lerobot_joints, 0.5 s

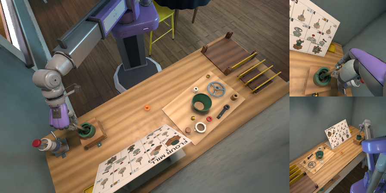R joints 31 101 205 12 -66 -19, 737 -361 228, 0 0 -100, 97 -23 0, 0, tips 17 38 122, 17 63 122, 7 32 70, -8 28 64, -17 31 56. Torso joints 642. Base. Camera 980 -56 843, -42 4 -91, 25 97 -8
{"j1.pos": 31.3, "j2.pos": 100.7, "j3.pos": 205.1, "j4.pos": 11.7, "j5.pos": -65.6, "j6.pos": -19.4, "grip.pos": 0, "thumb_x.pos": 16.5, "thumb_y.pos": 37.6, "thumb_z.pos": 122.2, "index_x.pos": 16.8, "index_y.pos": 62.9, "index_z.pos": 122.1, "middle_x.pos": 6.9, "middle_y.pos": 32.4, "middle_z.pos": 70.1, "ring_x.pos": -7.8, "ring_y.pos": 28.3, "ring_z.pos": 64.0, "little_x.pos": -16.8, "little_y.pos": 31.0, "little_z.pos": 56.2, "t1.pos": 642.3, "forward.pos": 0.0, "left.pos": 0.0, "turn_left.pos": 0.0}

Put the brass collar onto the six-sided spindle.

{"j1.pos": 31.3, "j2.pos": 100.7, "j3.pos": 204.5, "j4.pos": 11.7, "j5.pos": -65.6, "j6.pos": -19.4, "grip.pos": 20, "thumb_x.pos": 15.4, "thumb_y.pos": 21.4, "thumb_z.pos": 122.2, "index_x.pos": 15.7, "index_y.pos": 76.7, "index_z.pos": 123.0, "middle_x.pos": 5.9, "middle_y.pos": 34.4, "middle_z.pos": 83.0, "ring_x.pos": -8.6, "ring_y.pos": 30.2, "ring_z.pos": 72.9, "little_x.pos": -16.9, "little_y.pos": 31.9, "little_z.pos": 67.1, "t1.pos": 642.3, "forward.pos": -0.1, "left.pos": 0.0, "turn_left.pos": 0.0}
